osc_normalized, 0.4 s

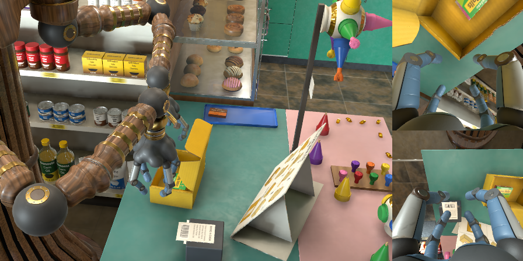R 554 -3 219, 0 0 -100, 50 87 0, 59, tips 0 -40 179, 39 0 179, 0 39 179, -39 0 179. L 412 362 129, -4 24 -97, 17 -96 -24, 105, tips 0 62 179, 62 0 179, 0 -63 179, -63 0 179. Base. Camera 1034 -963 1140, -29 78 -56, 93 37 3

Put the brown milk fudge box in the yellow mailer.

[-0.001, -0.002, 0.000, 0.000, 0.000, 0.000, 0.39, 0.000, 0.000, 0.000, 0.000, 0.000, 0.000, 0.000, 0.000, 0.000, 0.000, 0.000, 0.000, -0.180, 0.680, -0.031, -0.106, 0.067, 0.522, -0.08, 0.000, 0.000, 0.000, 0.000, 0.000, 0.000, 0.000, 0.000, 0.000, 0.000, 0.000, 0.000, 0.000, 0.000, 0.000]
